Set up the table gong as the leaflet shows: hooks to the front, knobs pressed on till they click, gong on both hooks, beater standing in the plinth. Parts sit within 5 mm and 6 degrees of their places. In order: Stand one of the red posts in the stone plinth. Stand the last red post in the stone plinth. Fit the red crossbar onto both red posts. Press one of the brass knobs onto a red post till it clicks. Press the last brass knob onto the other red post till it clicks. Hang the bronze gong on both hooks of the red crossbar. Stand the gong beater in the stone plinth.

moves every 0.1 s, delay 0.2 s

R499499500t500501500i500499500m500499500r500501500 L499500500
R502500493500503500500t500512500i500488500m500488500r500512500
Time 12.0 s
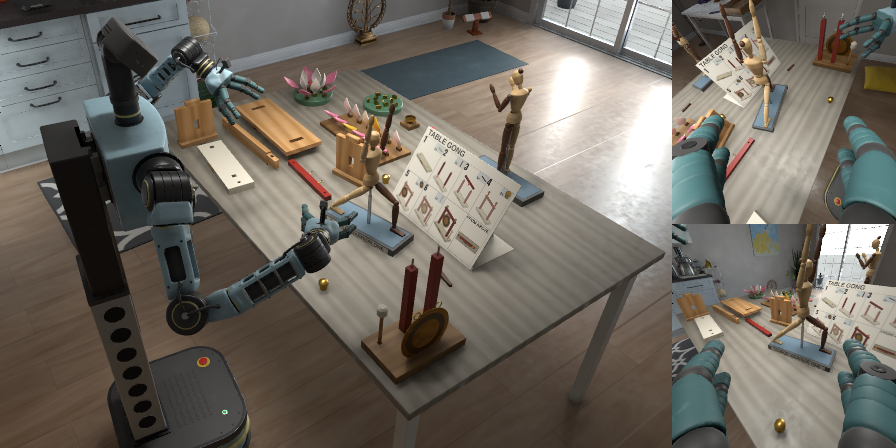C538 R498738562516526595598503483112t519434631i519566631m481566631r481434631e421749487 L436704652575562475456517412112t519566631i519434631m481434631r481566631e346719697

R508501482499507500500
R515503468498512501500t500511499i500489499m500489499r500511499
R522504457497517501500t500511499i500490499m500490499r500510499 L498499499
R527505451497520501500t500512500i500489500m500489500r500511500
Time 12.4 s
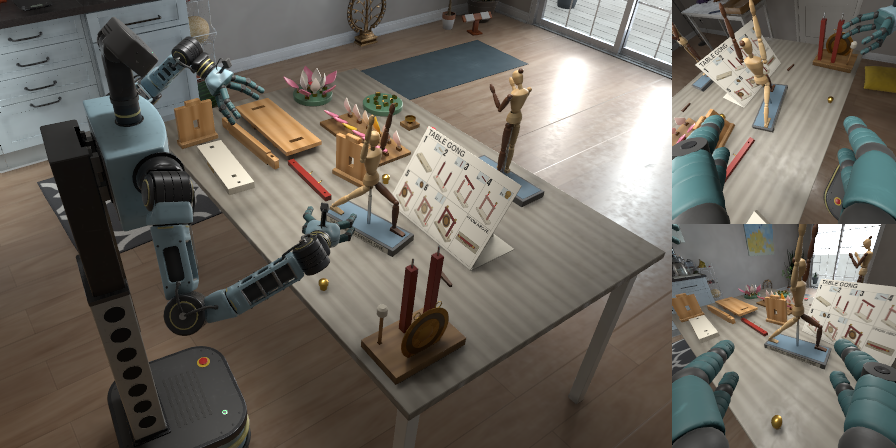C538 R500738559521527594597503478094t519445631i519556632m481556632r481444632e420749487 L436704652574562475456517412112t519566631i519434631m481434631r481566631e346719697

R529505449496522501500t500513500i500488500m500488500r500512500
R532507450496523502500t500511500i500488500m500488500r500512500
R534510453496523502500t500505500i500490500m500490500r500510500
R536513458496523501500t500503500i500495500m500495500r500505500
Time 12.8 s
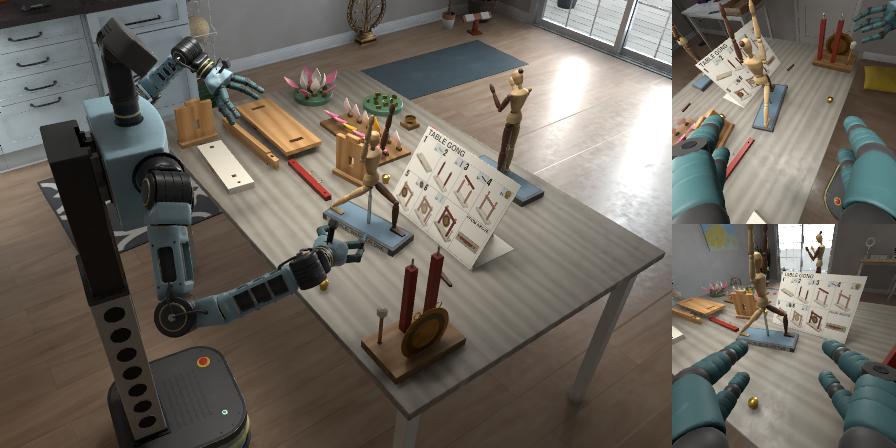C538 R511740541542531586589504455067t519460631i519543631m481543631r481457631e416748484 L436704652575562475456517412112t519566631i519434631m481434631r481566631e346719697

R538515463495523501500t500505500i500494500m500494500r500506500
R540517469495522501500t500515497i500479496m500479496r500521496
R540518475495521502500t500506500i500490499m500490499r500510499
R535517481496518501500t500496500i500504500m500504500r500496500
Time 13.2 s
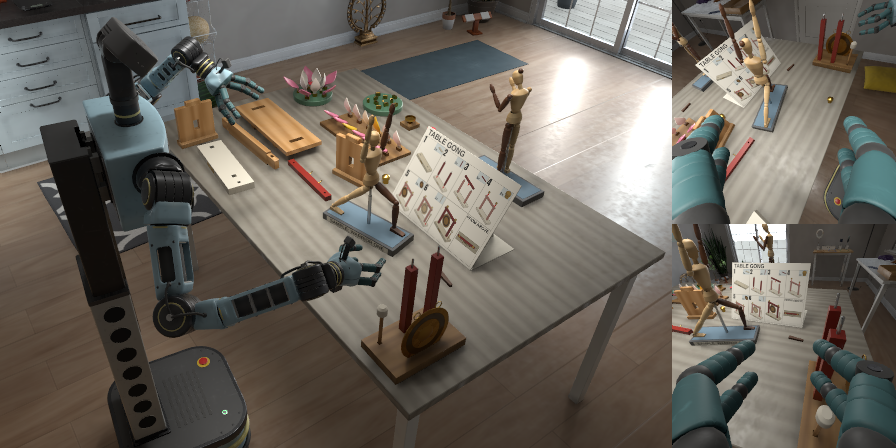C538 R524746526562536569574503432052t519466631i519534631m481534631r481466631e416746483 L436704652575562475456517412112t519566631i519434631m481434631r481566631e346719697

R528514487496515501500t500491501
R518509493497510500500i500509501m500509501r500491501
hold
R502501499
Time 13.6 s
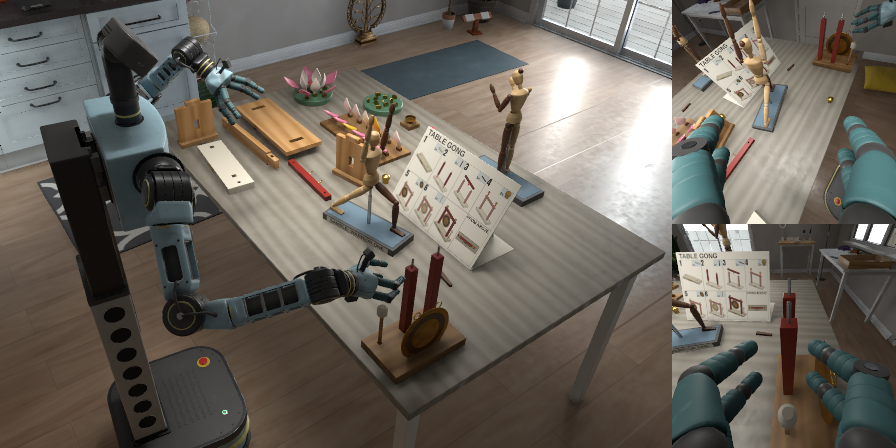C538 R537752520574540554559501419050t519466631i519532631m481532631r481468631e421745483 L436704652574562475456517412112t519566631i519434631m481434631r481566631e346719697

R499499500500501500500
hold
hold
R499500500
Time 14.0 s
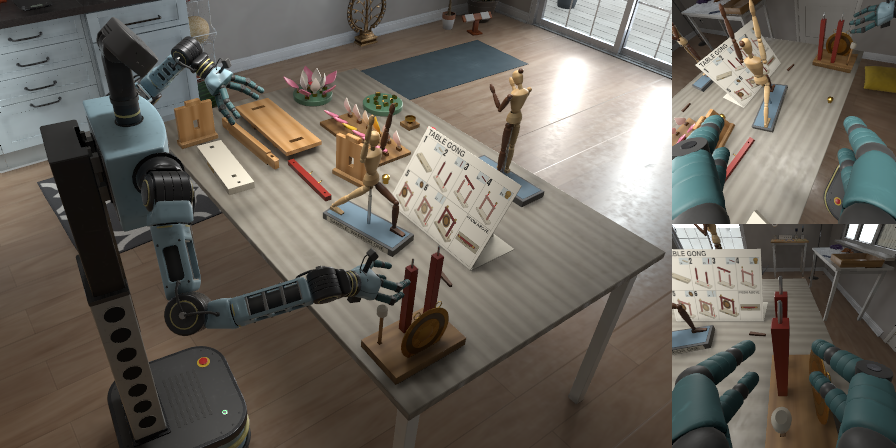C538 R538752519576540551556500417054t519465631i519535631m481535631r481465631e422745483 L436704652575562475456517412112t519566631i519434631m481434631r481566631e346719697

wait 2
R498499499
hold
R498499500
hold
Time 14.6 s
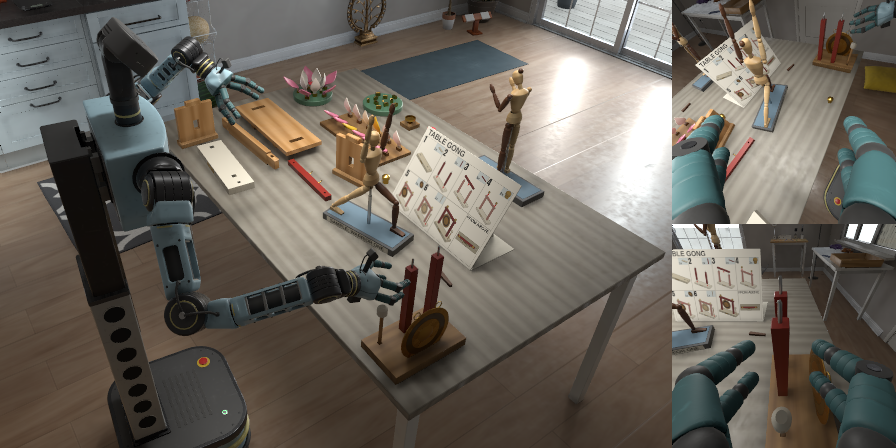C538 R538752519576541551556500417054t519465631i519535631m481535631r481465631e422745483 L436704652574562475456517412112t519566631i519434631m481434631r481566631e346719697

hold
R500500501t500501500i500499500m500499500r500501500
R507504507t500504500i500494499m500494499r500506499
R515508514t500513498i500481496m500481496r500519496e517502509
R520511518500499500500t500505500i500496500m500496500r500504500e521502512
R521511518t500510498i500486497m500486497r500514497e522502512
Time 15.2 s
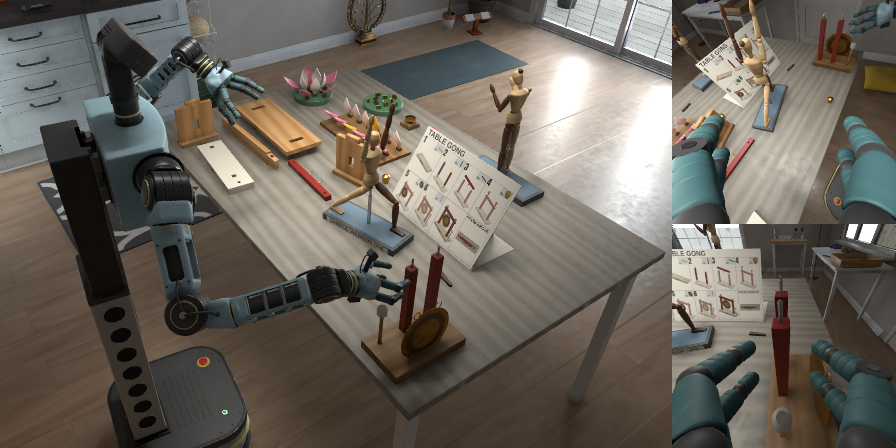C538 R539753520576541551556500417051t519466631i519534631m481534631r481467631e422745484 L436704652575562475456517412112t519566631i519434631m481434631r481566631e346719697

R520510515t500497502i500505502m500505502r500495502
R517508513t500497501
R510505508
hold
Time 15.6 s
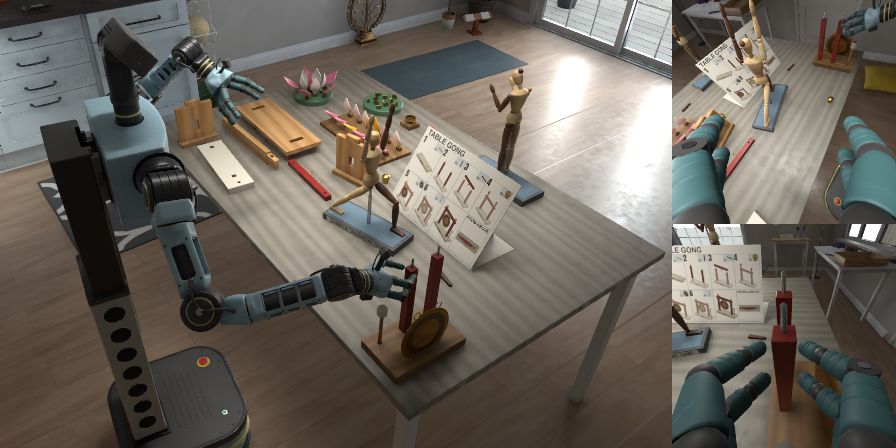C538 R547757526575541552557500418029t519476630i519521629m481521629r481479629e430746488 L436704652574562475456517412112t519566631i519434631m481434631r481566631e346719697

hold
Rt500505500i500495500m500495500r500505500
hold
Rt500505500i500495500m500495500r500505500
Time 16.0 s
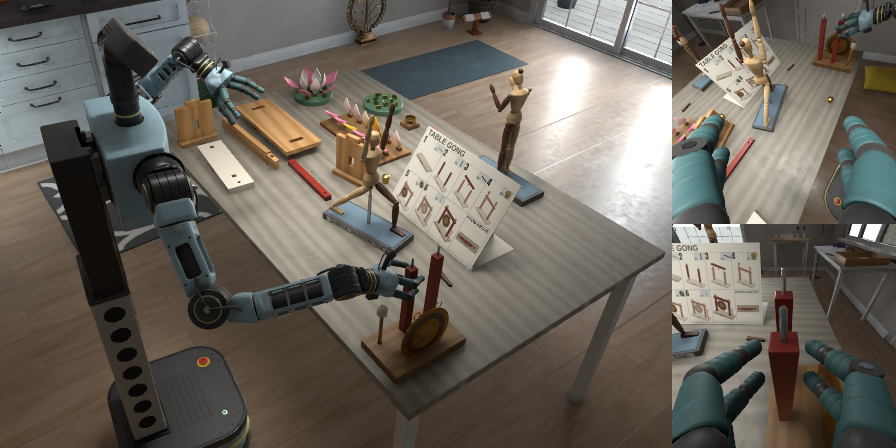C538 R550759528575541552557500418041t519471631i519528631m481528631r481472631e433746489 L436704652575562475456517412112t519566631i519434631m481434631r481566631e346719697

Rt500505500i500495500m500495500r500505500
Rt500504500i500495500m500495500r500505500
Rt500504500i500495500m500495500r500505500
Rt500504500i500495500m500495500r500505500
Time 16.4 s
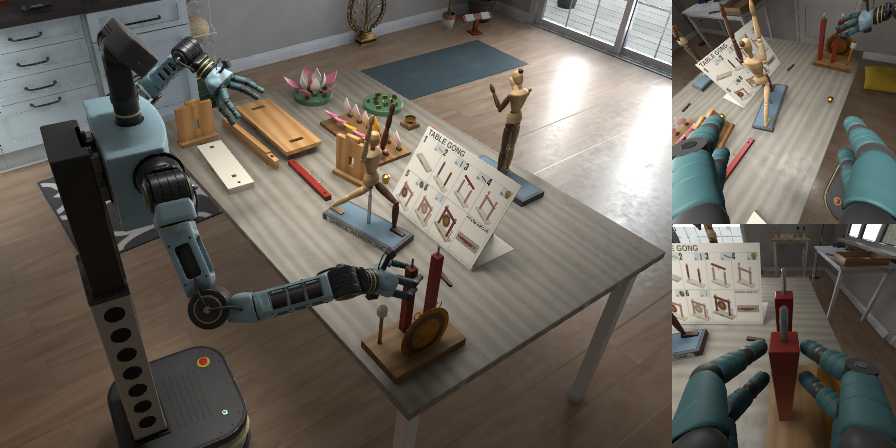C538 R550759528575541552557500418029t519477631i519523631m481523631r481477631e433746489 L436704652574562475456517412112t519566631i519434631m481434631r481566631e346719697

R499499500t500504500i500495500m500495500r500505500
Rt500504498i500492497m500492497r500508497
Rt500516493i500474488m500474488r500525488
Rt500526486i500461475m500461475r500539475
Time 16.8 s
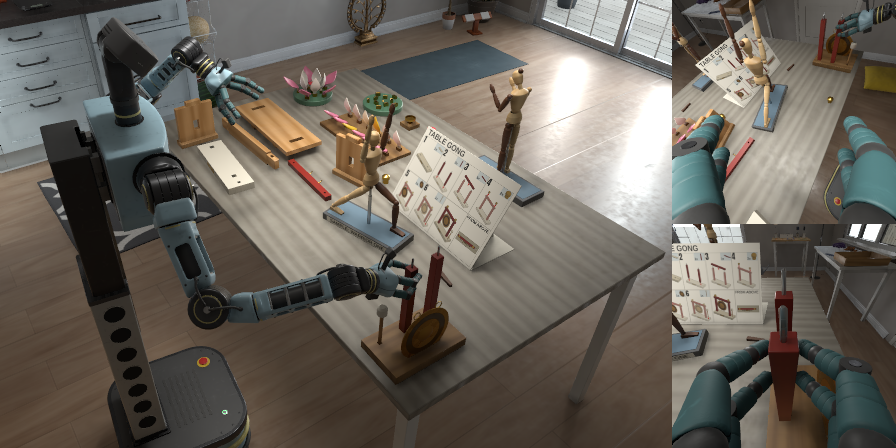C538 R550759528575541552557500418021t519481631i519519632m481519632r481482632e433746489 L436704652575562475456517412112t519566631i519434631m481434631r481566631e346719697

Rt500528484i500458470m500458470r500542470
Rt500527485r500541471
Ri500459471
hold
hold
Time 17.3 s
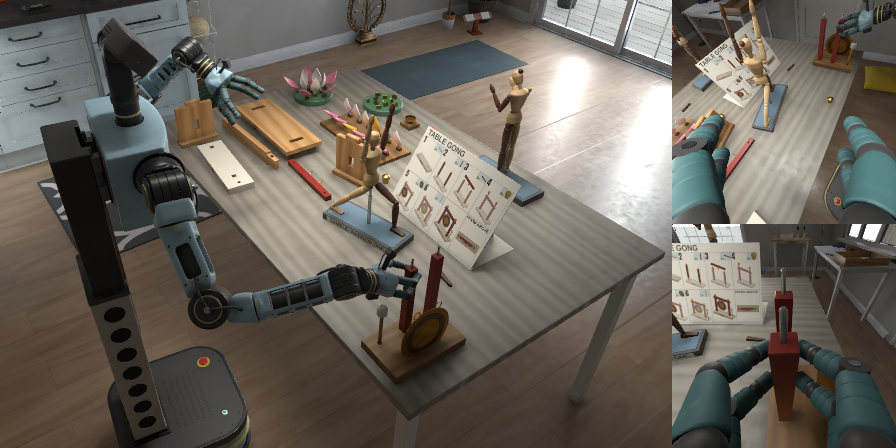C538 R550759528575541552557500418017t519484629i519517631m481517631r481484630e433746489 L436704652574562475456517412112t519566631i519434631m481434631r481566631e346719697

hold
hold
R498498500
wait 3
R499488500 L496504511499497501500t500494500i500506500m500506500r500494500
R499476500 L492510523498493502500t500488500i500512500m500512500r500488500
R499463500 L487518536498488504500t500488500i500512500m500512500r500488500e474516489
R499454500500501500500 L483523543498484505500t500489500i500511500m500511500r500489500e475525484
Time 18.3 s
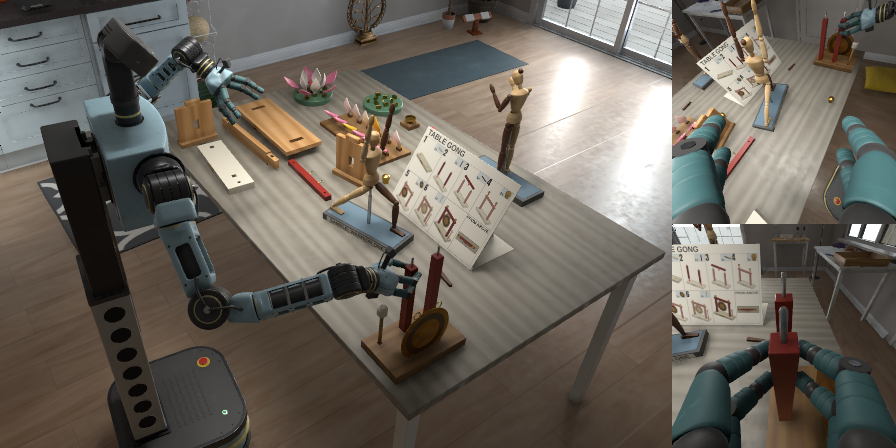C538 R550757528575541552557500417017t519484629i519517631m481517631r481484630e433746489 L436705654575562476458516411109t519562631i519437631m481437631r481563631e345719697

R501445498500504500500 L480527549497482505500t500489500i500511500m500511500r500489500
R503438496500506500500e516483493 L479528552497481505500t500489500i500511500m500511500r500489500
R504434495500508500500e519480494 L479528553497480506500t500489500i500511500m500511500r500489500
R505432495500509499500e522477495 L480528553497480507500t500489500i500511500m500511500r500489500
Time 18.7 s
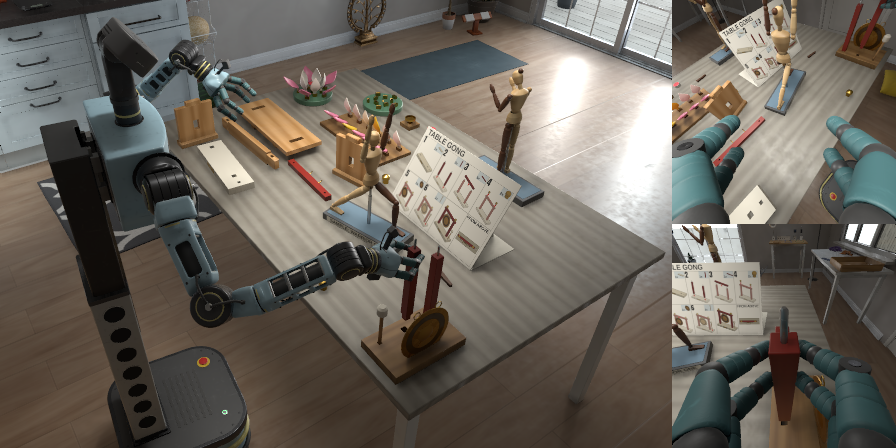C538 R550740528577541550554500416017t519484629i519517631m481517631r481484630e436741486 L431713670575565487474510404080t519547631i519451631m481451631r481549631e336728692

R505435495500509499500e522474494 L480528553497480507500t500489500i500511500m500511500r500489500
R504439495500508499500e522473495 L480529554497481506500t500494500i500511500m500511500r500489500
R503450496500507500500 L480528554498481506500t500495500i500505500m500505500r500495500
R502463497500505500500 L480528554498480506500t500496500i500505500m500505500r500495500
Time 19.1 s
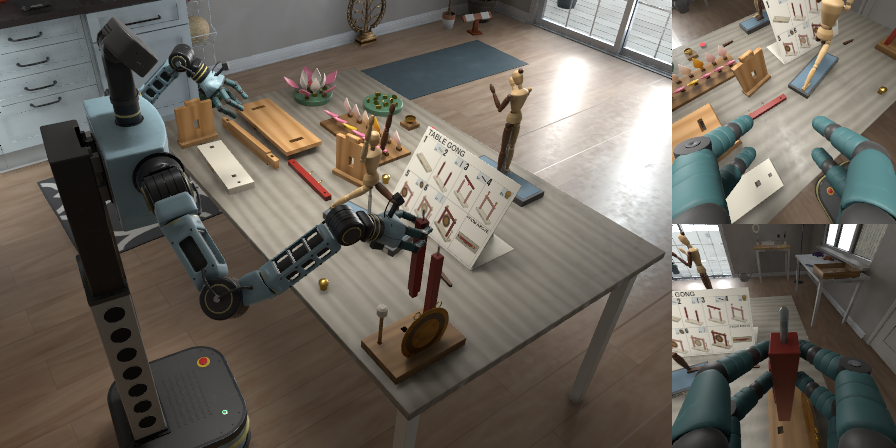C538 R552717526581541541545500411017t519484629i519517631m481517631r481484630e443733483 L424723689571570501497505400053t519533631i519464631m481464631r481536631e330736684

R501479498 L480528554497480507500t500494499i500507499m500507499r500493499
R499490499 L481528553497480506500t500485496i500523494m500523494r500477494
Rt500526486m500458470 L482526550497482506500t500501500i500501500m500501500r500499500
L483524546498483505500t500505501
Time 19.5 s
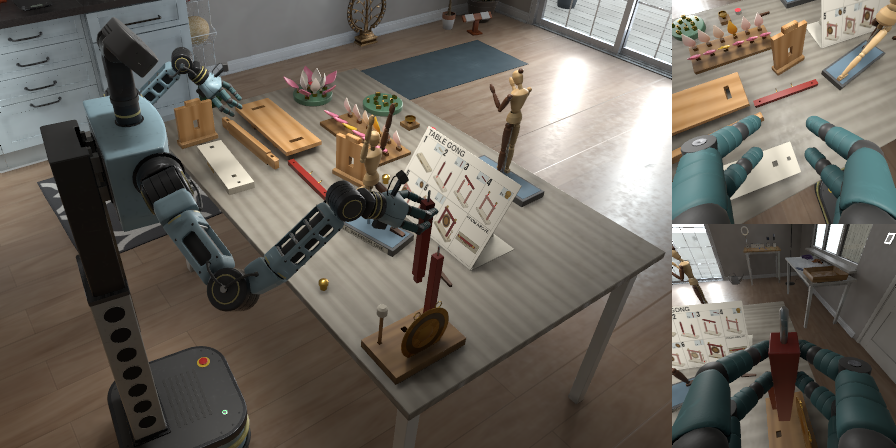C538 R554705525583541536540500408017t519484629i519517631m481517631r481484630e448726482 L417733708564575514520501402039t519527631i519472631m481472631r481528631e326739679

L486519538499486504500
L489514528499489503500
L493508516
L496503506500497501500
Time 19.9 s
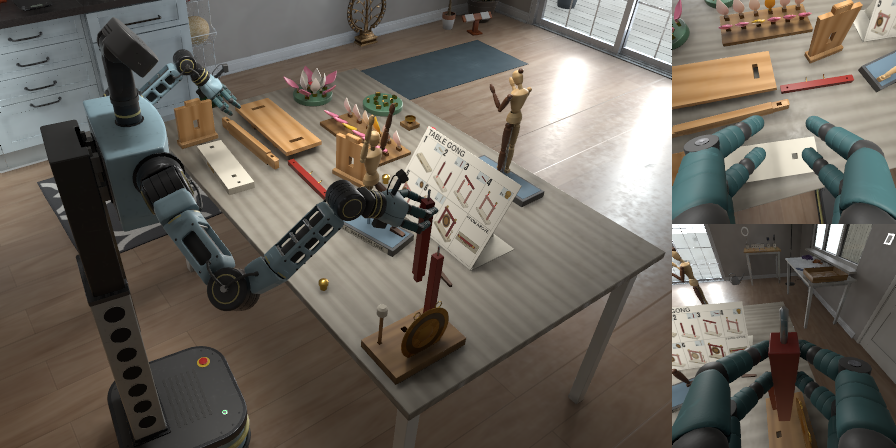C538 R553705525584541537540500408017t519484629i519517631m481517631r481484630e449725482 L412741724556579523538500407040t519529631i519472631m481472631r481528631e324738679

hold
L499499500
hold
hold
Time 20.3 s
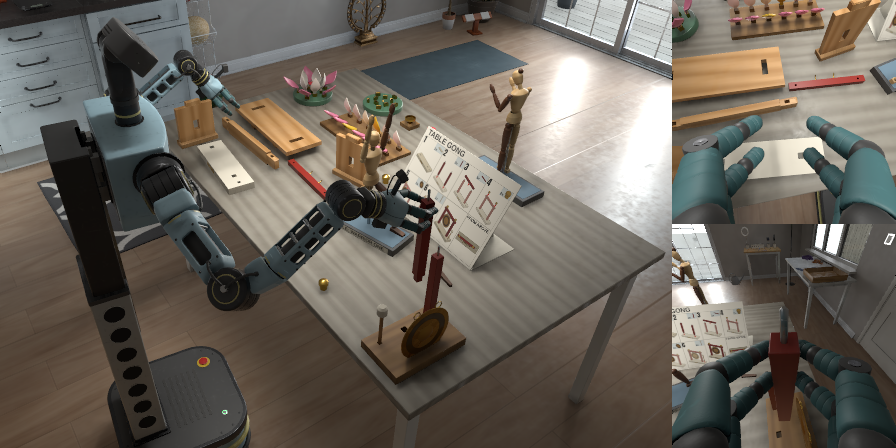C538 R553705525584541537540500408017t519484629i519517631m481517631r481484630e449725482 L411743727554580525542500409042t519529631i519471631m481471631r481529631e324738679

B504498498
B511494496
B520489493
B527484490
B534479486
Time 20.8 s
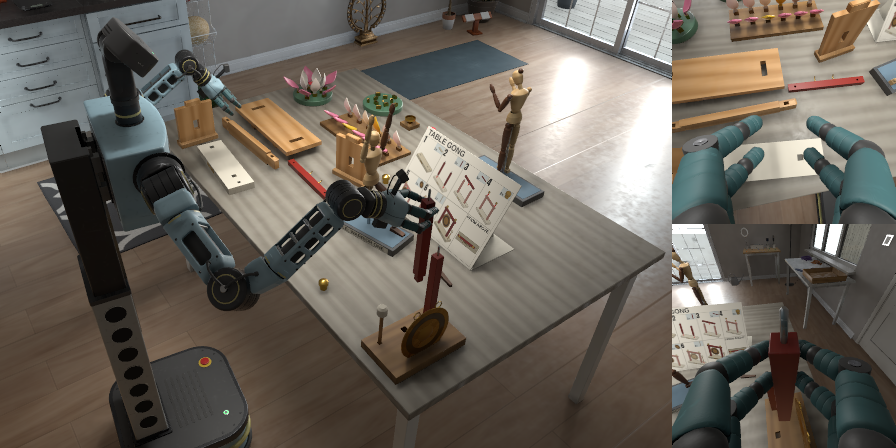C538 R554704524584541536540500408017t519484629i519517631m481517631r481484630e450725482 L413743727555580524541500409042t519529631i519471631m481471631r481529631e327738680

B540476484
R501501498 B546473482
L500500499 B550470480
B554467479
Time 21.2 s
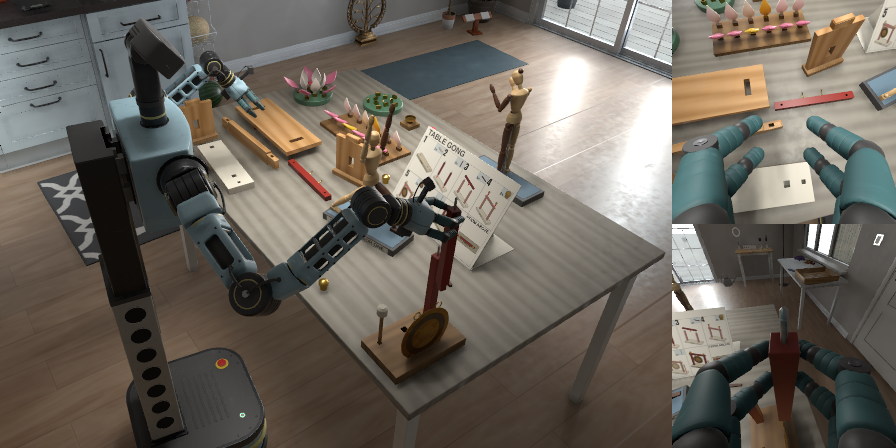C538 R570704515585541533536500407017t519484629i519517631m481517631r481484630e463725477 L436743724555580522538500407042t519529631i519471631m481471631r481529631e348738680

B557466478
Rt500526487i500458470 B558465477
B558465477
B558466477
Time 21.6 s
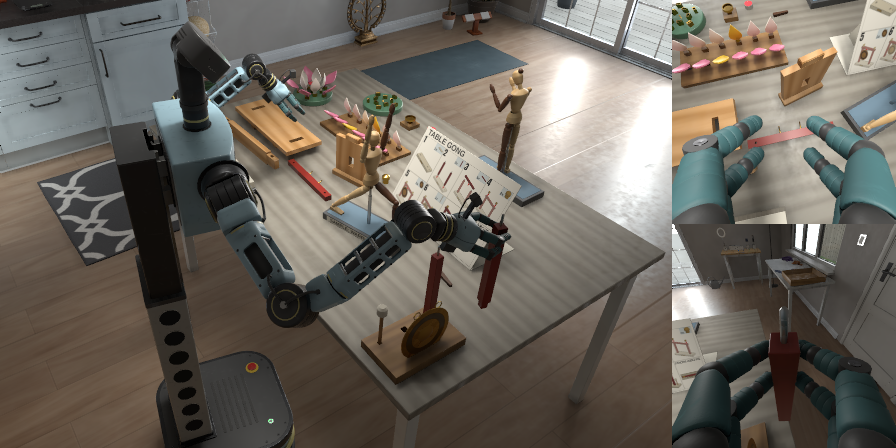C538 R593705501587541527530500405017t519484629i519517631m481517631r481484630e484725469 L473743717557580519532500405042t519529631i519471631m481471631r481529631e382738679

B556467478
B553468479
B549470481
B545474483
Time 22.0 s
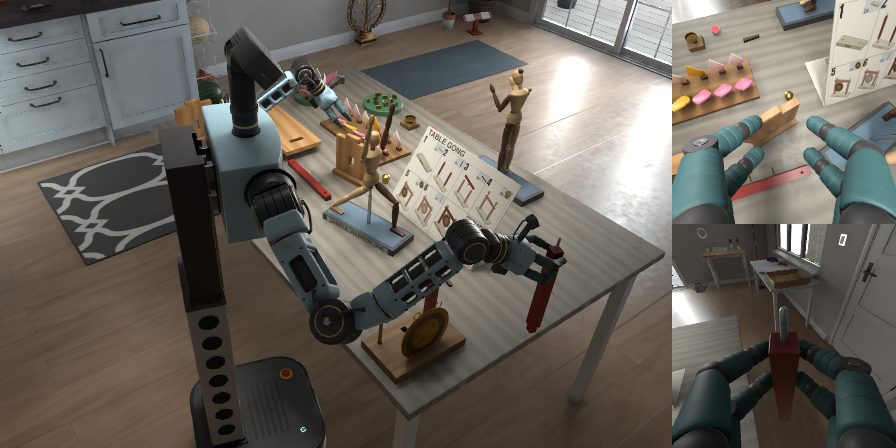C538 R617705482589541521523500403017t519483629i519517631m481517631r481484630e506725459 L512743707558580515525500403042t519529631i519471631m481471631r481529631e418738675

B539477485
B532481487
B525485490
B518490493
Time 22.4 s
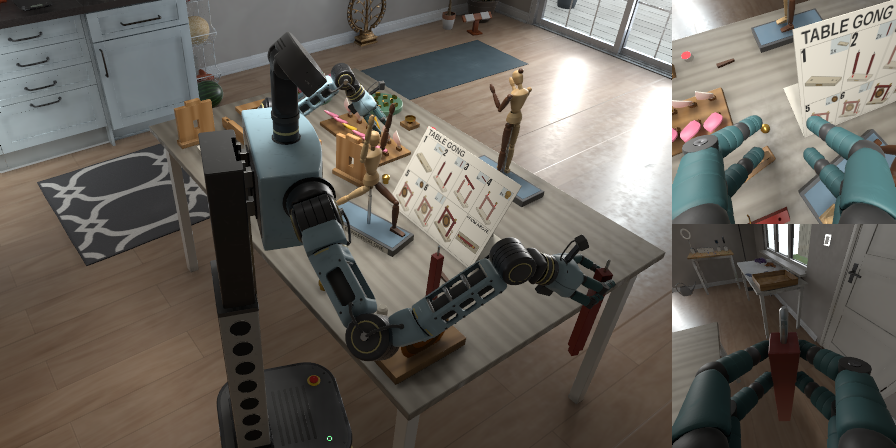C538 R635705467590541517518500402017t519483629i519517631m481517631r481484630e522725450 L542743697558580512520500402042t519529631i519471631m481471631r481529631e447738670

B510494496
hold
hold
hold
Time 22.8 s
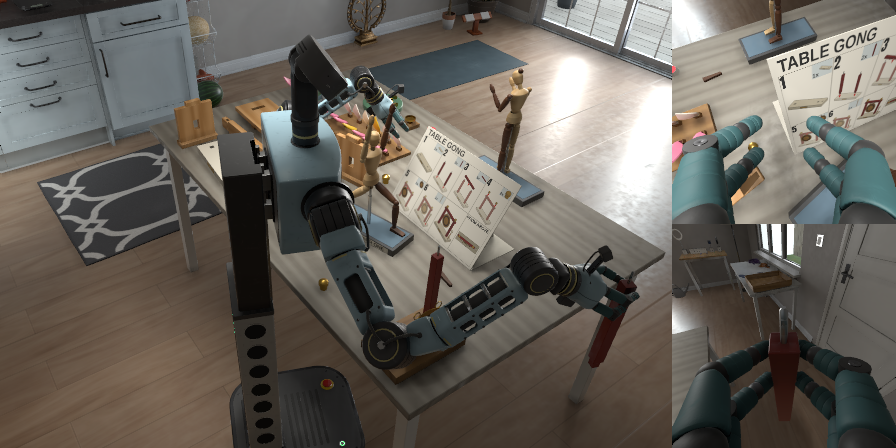C538 R642705460590541514516500401017t519483629i519517631m481517631r481484630e529726446 L555743692559580510517500402042t519529631i519471631m481471631r481529631e459738668

hold
hold
hold
hold
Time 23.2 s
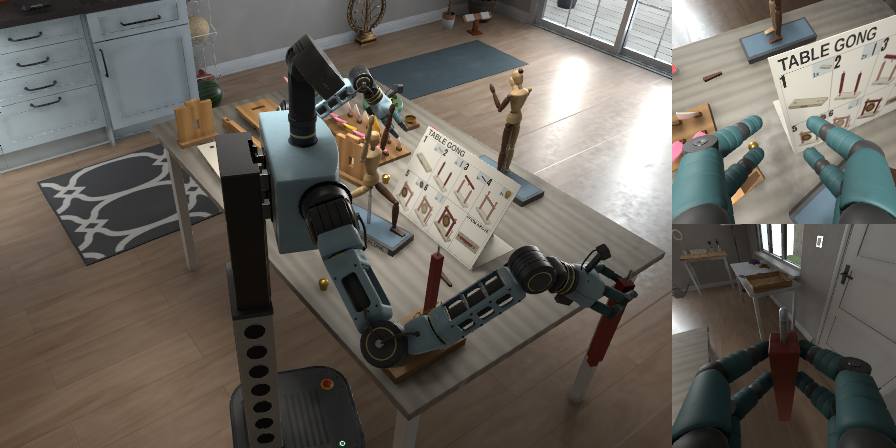C538 R641704461590541514516500401017t519483629i519517631m481517631r481484630e529725446 L554743693559580510517500402042t519529631i519471631m481471631r481529631e459738668

hold
hold
hold
hold
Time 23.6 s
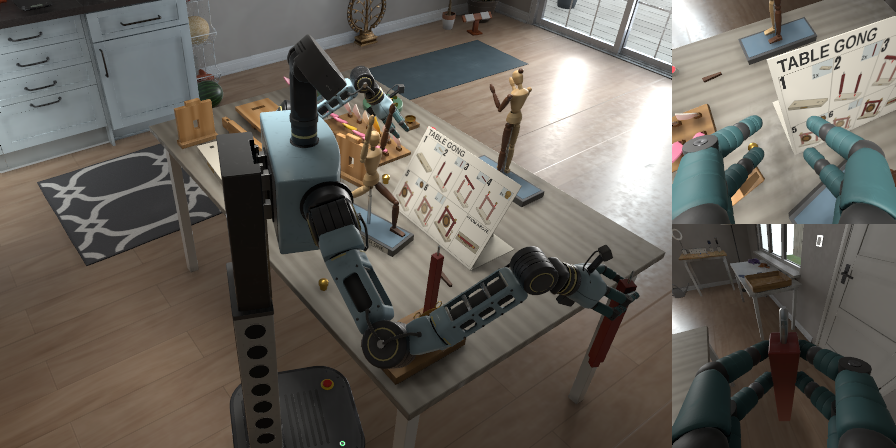C538 R642705461590541514516500401017t519483629i519517631m481517631r481484630e529725446 L554743692559580510517500402042t519529631i519471631m481471631r481529631e459738668

L499508507499499503500
L498518514498497506500
L498530522497496510500
Rt500525488m500458469 L497538527496494513500
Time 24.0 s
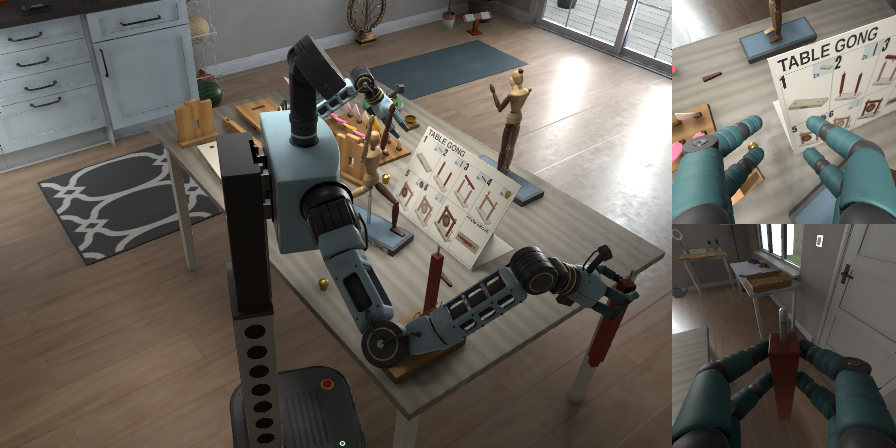C538 R642705461590541514516500401017t519483629i519517631m481517631r481484630e529725446 L554744693558581510518500402042t519529631i519471631m481471631r481529631e459737668

L496545529495493516500
L495548529495492517500e518488512
L495548526495491518500e522490511
L494548523495491518500e526493508
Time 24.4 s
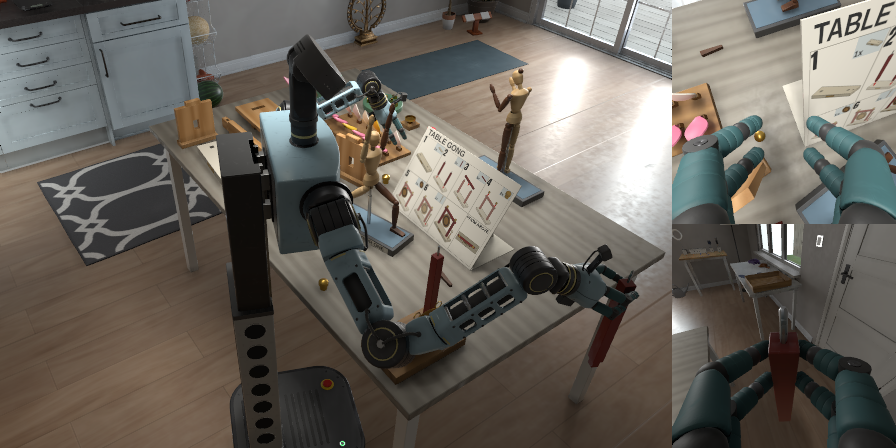C538 R642705461590541514516500401017t519483630i519516631m481517631r481484630e529725446 L554757702545589509524498403042t519529631i519471631m481471631r481529631e461734672

L494547519495491518500
L493546516495491517500
L494543511495491516500
L494539508496492514500
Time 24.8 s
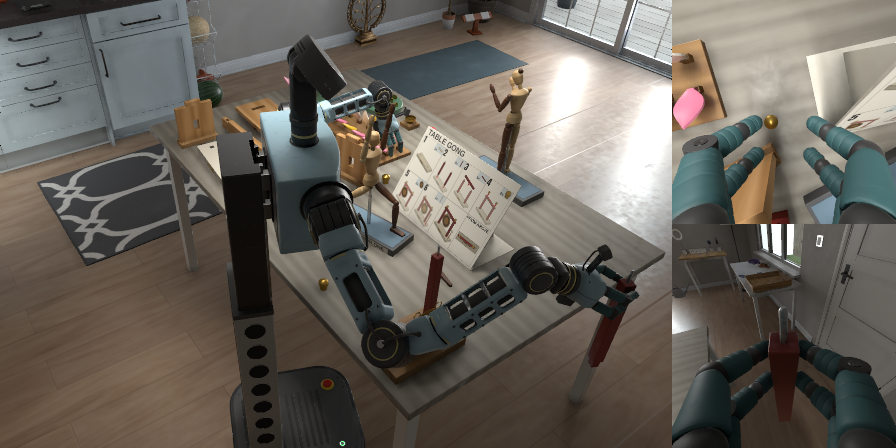C538 R642705461590541514516500401017t519483630i519516631m481517631r481484630e529725446 L552775710523597506535498406042t519529631i519471631m481471631r481529631e470731675

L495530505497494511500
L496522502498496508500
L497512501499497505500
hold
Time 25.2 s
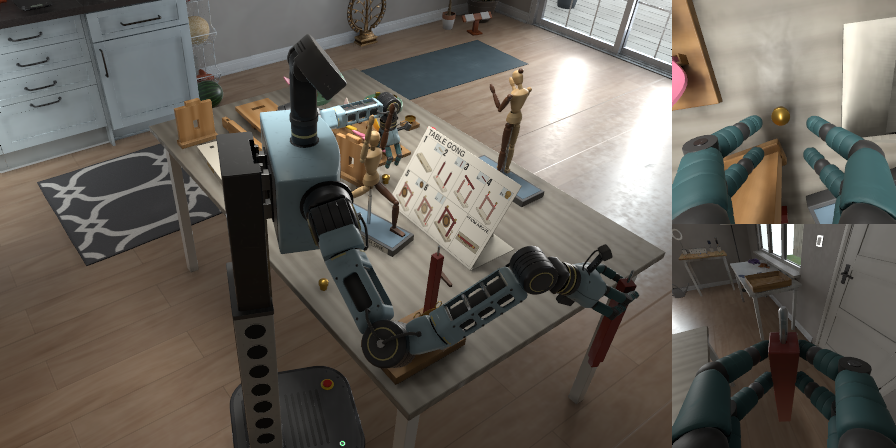C538 R642705461590541514516500401017t519483630i519516631m481517631r481484630e529725446 L550789714504600501544499410042t519529631i519471631m481471631r481529631e481732674

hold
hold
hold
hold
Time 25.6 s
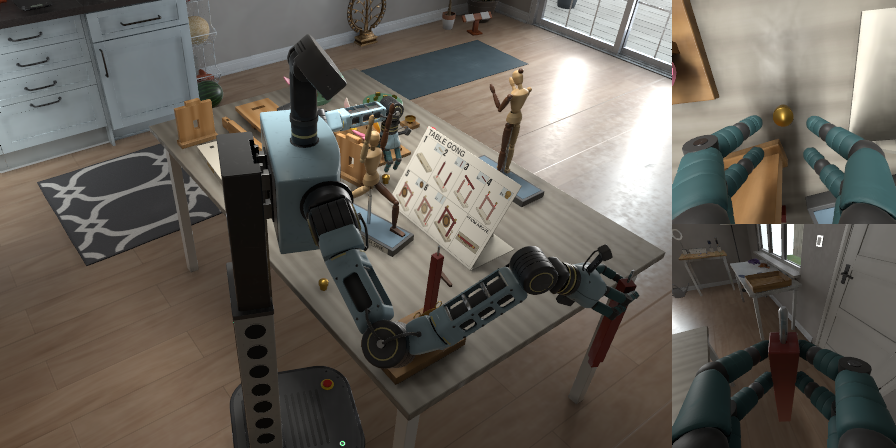C538 R642705461590541514516500401017t519483630i519516631m481517631r481484630e529725446 L549792714500600500546500411042t519529631i519471631m481471631r481529631e484732674

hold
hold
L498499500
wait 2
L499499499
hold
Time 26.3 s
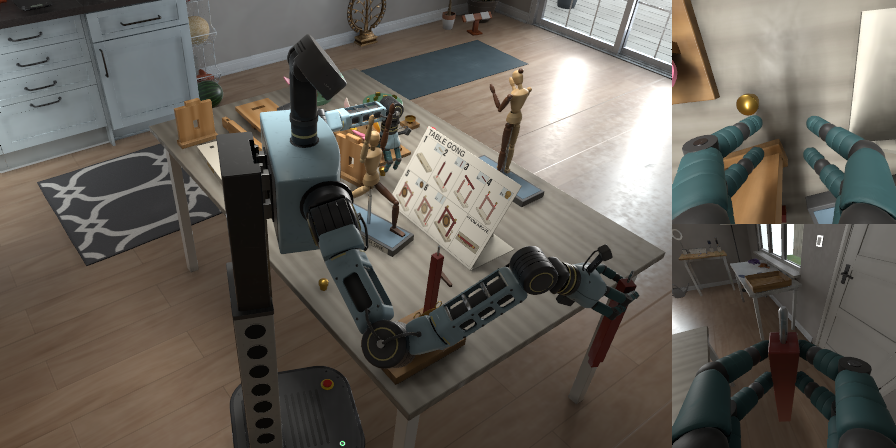C538 R642705461590541514516500401017t519483630i519516631m481517631r481484630e529725446 L549792714500600500546500411042t519529631i519471631m481471631r481529631e484732674

L499498500500498500500
L499497503501494499500
L500496505502489499500
L500494507502484498500
L500494508502481498500e504502498
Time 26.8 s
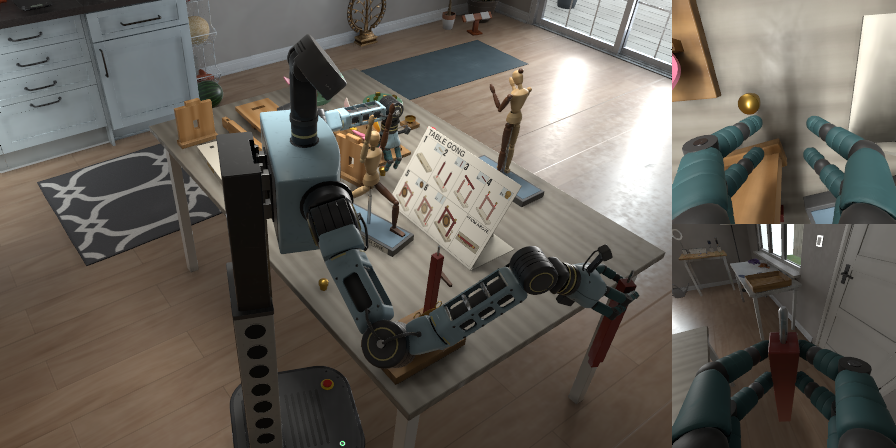C538 R642705461590541514516500401017t519483630i519516631m481517631r481484630e529725446 L549792715500600501550501414042t519529631i519471631m481471631r481529631e484732674

L500494509503479498500e504503498
L500495509503479498500
L499496509503479498500
L499496508503478498500
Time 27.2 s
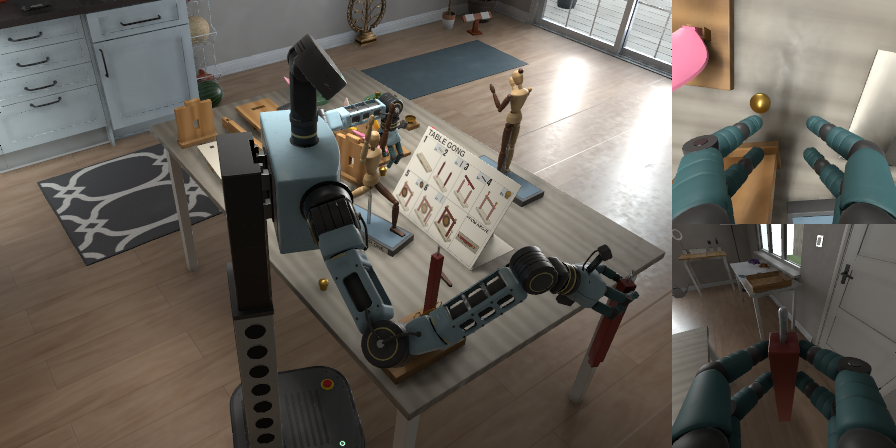C538 R642705461590541514516500401017t519483630i519516631m481517631r481484630e529725446 L549790718502600504569502428042t519529631i519471631m481471631r481529631e484732674

L498498508503478498500
L498500507503478498500
L498501507503479498500
L497503507503479498500
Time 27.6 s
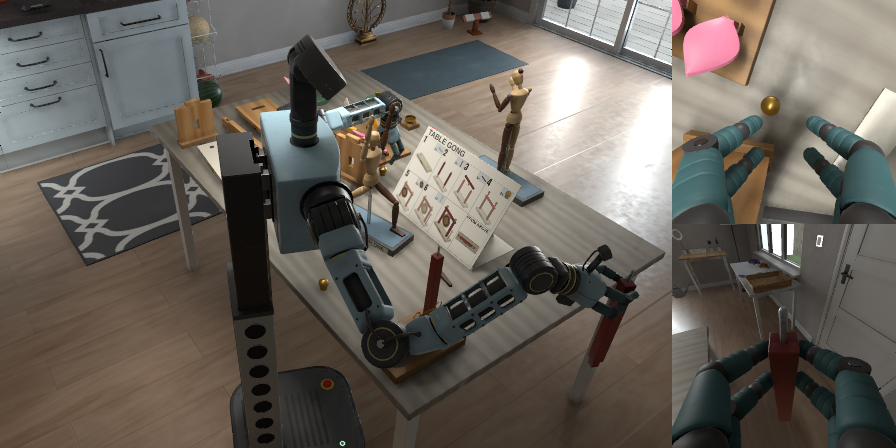C538 R642705461590541514516500401017t519483630i519516631m481517631r481484630e529725446 L549789721503600508586502449042t519529631i519471631m481471631r481529631e484733673

L497504507503479498500
L496505506503479499500e504506495
L496505505503480499500
L497506503503483499500
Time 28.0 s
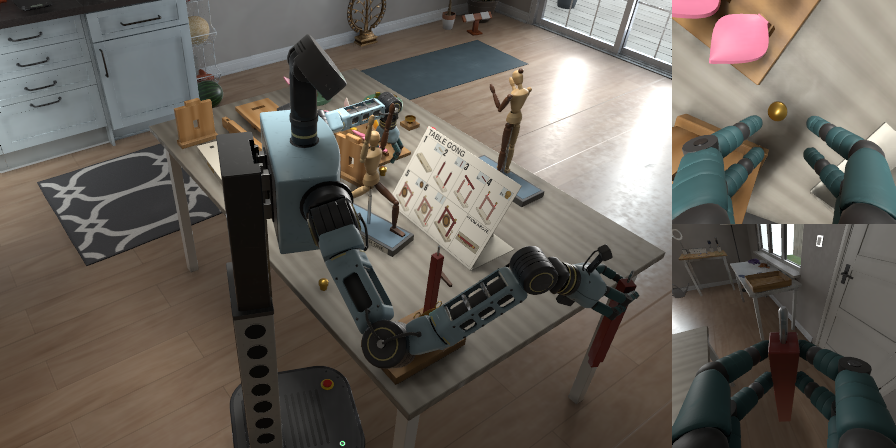C538 R642705461590541514516500401017t519483630i519516631m481517631r481484630e529725446 L549790724502599512596501473042t519529631i519471631m481471631r481529631e485733673

L497505503503487499500
L498503502502492499500
hold
hold
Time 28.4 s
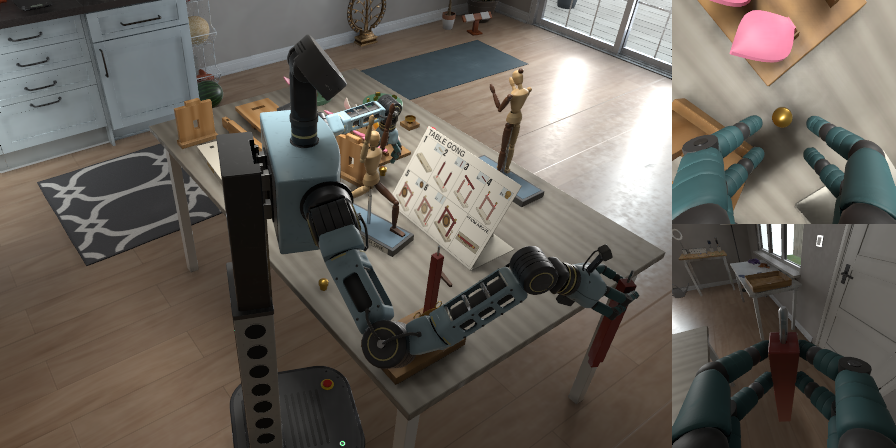C538 R642705461590541514516500401017t519483630i519516631m481517631r481484630e529725446 L548792725501599515600501493042t519529631i519471631m481471631r481529631e486735672

hold
L498510501500500500500t500499500i500501500m500501500r500499500
L497520503500499500500t500496500i500506499m500506499r500494499
Rt500525489i500458469 L497527505t500495500i500505500m500505500r500495500
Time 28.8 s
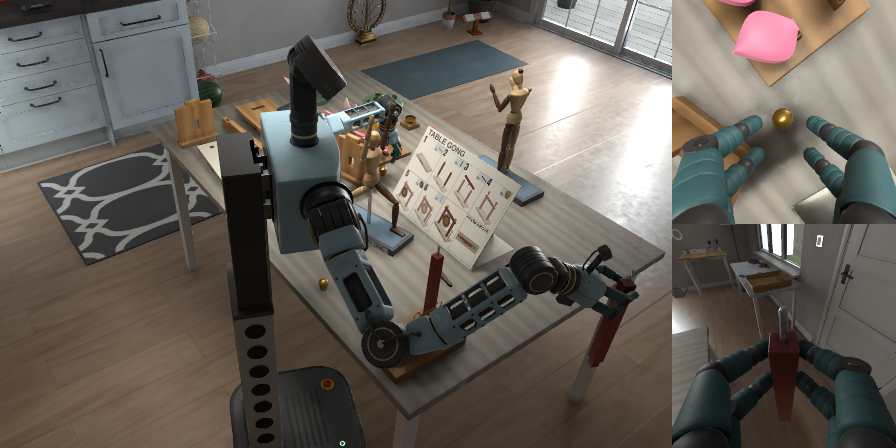C538 R642705461590541514516500401017t519483630i519516631m481517631r481484630e529725446 L548792726501599516600500495042t519529631i519471631m481471631r481529631e486735671

L498528505t500496499i500506499m500506499r500494499e511499498
L498525504t500491498i500513497m500513497r500487497
L498519503t500499500i500500501m500500501r500501500
L499511502i500497501m500497501r500503501
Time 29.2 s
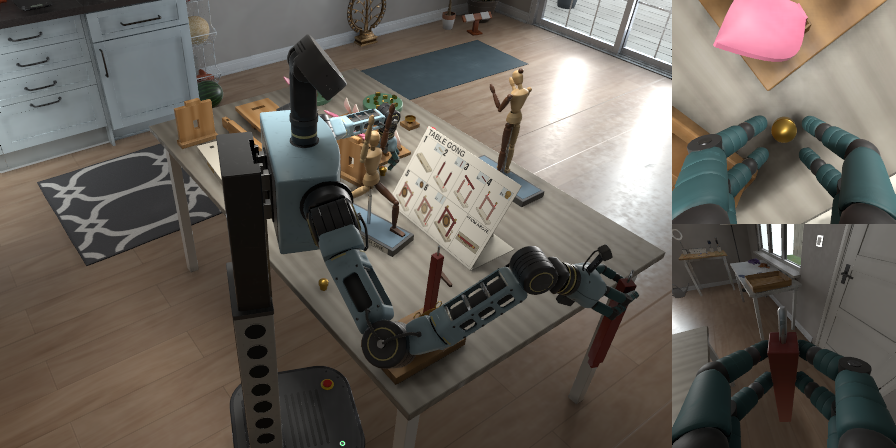C538 R642705461590541514516500401017t519483630i519516630m481517631r481483630e529725446 L547802727500599515600500496031t519524631i519477631m481477631r481523631e488736670

hold
L499501500
Lt500496500i500505500m500505500r500495500
Li500505500m500505500r500495500
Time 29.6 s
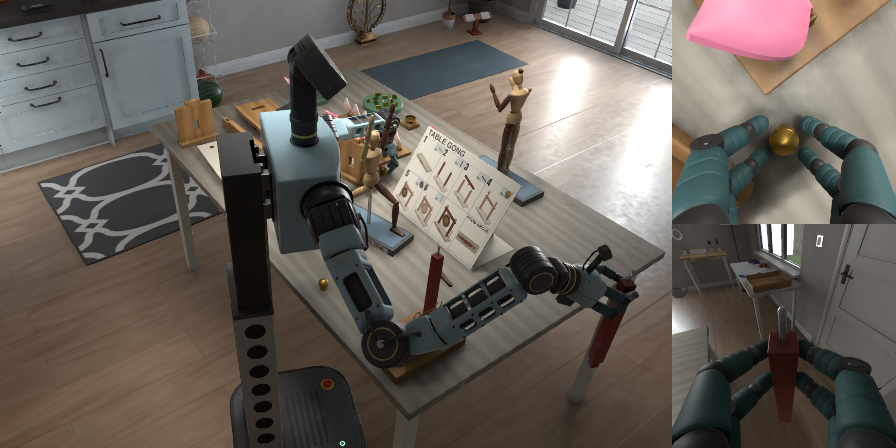C538 R642705461590541514516500401017t519483630i519516630m481517631r481483630e529725446 L547806728500599516600500496030t519523631i519477631m481477631r481523631e491736670

Lt500496500i500505500m500505500r500495500
Lt500496500i500505500m500505500r500495500
Lt500496500i500505500m500505500r500495500
Lt500496500i500505500m500505500r500495500
